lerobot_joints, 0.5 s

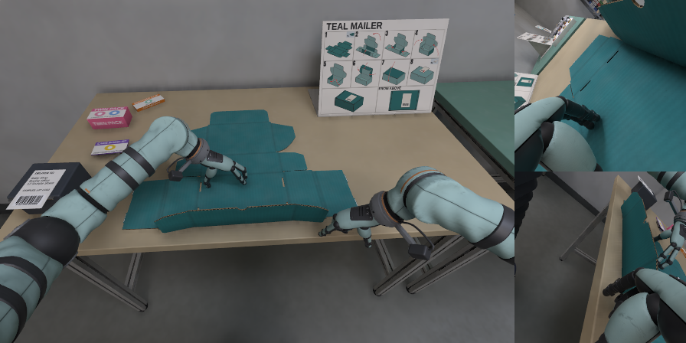R joints 30 64 -34 125 98 -76 2, 373 -193 30, -2 -8 -100, 30 95 -8, 61, tips 13 -11 103, 12 89 104, 5 36 62. L joints 54 31 -36 75 103 -84 -24, 544 84 13, 1 -3 -100, -14 99 -3, 81, tips 13 7 102, 18 -89 104, 4 -89 105. Torso joints 253. Base. Head 0 42. Camera 132 -1 527, 66 0 -75, 0 -100 0
{"right_j1.pos": 30.5, "right_j2.pos": 64.2, "right_j3.pos": -34.1, "right_j4.pos": 124.6, "right_j5.pos": 97.8, "right_j6.pos": -76.3, "right_j7.pos": 1.9, "right_grip.pos": 75, "right_thumb_x.pos": 13.0, "right_thumb_y.pos": -10.8, "right_thumb_z.pos": 103.1, "right_index_x.pos": 12.4, "right_index_y.pos": 88.8, "right_index_z.pos": 103.8, "right_middle_x.pos": 5.5, "right_middle_y.pos": 36.5, "right_middle_z.pos": 62.0, "left_j1.pos": 53.7, "left_j2.pos": 31.2, "left_j3.pos": -36.2, "left_j4.pos": 74.9, "left_j5.pos": 103.3, "left_j6.pos": -84.3, "left_j7.pos": -24.0, "left_grip.pos": 100, "left_thumb_x.pos": 13.0, "left_thumb_y.pos": 7.3, "left_thumb_z.pos": 102.1, "left_index_x.pos": 17.7, "left_index_y.pos": -89.1, "left_index_z.pos": 104.2, "left_middle_x.pos": 3.5, "left_middle_y.pos": -89.1, "left_middle_z.pos": 105.4, "t1.pos": 252.9, "forward.pos": 0.0, "left.pos": 0.0, "turn_left.pos": 0.0, "pan.pos": -0.1, "tilt.pos": 42.1}

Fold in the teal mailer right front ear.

{"right_j1.pos": 39.2, "right_j2.pos": 56.4, "right_j3.pos": -36.6, "right_j4.pos": 108.8, "right_j5.pos": 103.0, "right_j6.pos": -81.0, "right_j7.pos": -7.1, "right_grip.pos": 75, "right_thumb_x.pos": 13.0, "right_thumb_y.pos": -11.0, "right_thumb_z.pos": 103.6, "right_index_x.pos": 12.8, "right_index_y.pos": 88.6, "right_index_z.pos": 104.1, "right_middle_x.pos": 5.5, "right_middle_y.pos": 36.8, "right_middle_z.pos": 62.2, "left_j1.pos": 54.2, "left_j2.pos": 30.6, "left_j3.pos": -37.1, "left_j4.pos": 73.5, "left_j5.pos": 102.8, "left_j6.pos": -84.9, "left_j7.pos": -24.0, "left_grip.pos": 100, "left_thumb_x.pos": 11.3, "left_thumb_y.pos": 6.2, "left_thumb_z.pos": 102.3, "left_index_x.pos": 17.8, "left_index_y.pos": -89.0, "left_index_z.pos": 104.3, "left_middle_x.pos": 4.0, "left_middle_y.pos": -86.6, "left_middle_z.pos": 107.3, "t1.pos": 252.1, "forward.pos": 0.0, "left.pos": 0.0, "turn_left.pos": 0.0, "pan.pos": -0.1, "tilt.pos": 42.1}
